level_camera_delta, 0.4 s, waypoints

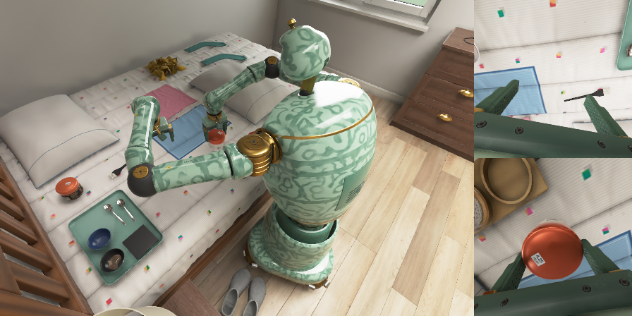R -87 810 831, 0 100 1, -85 0 -53, 88. L -316 709 679, -7 99 15, -90 0 -44, 110. Base. Camera 923, 2 76 65, 100 -2 0

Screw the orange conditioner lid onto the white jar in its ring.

R503479510499397499476 L500500500 B500500500
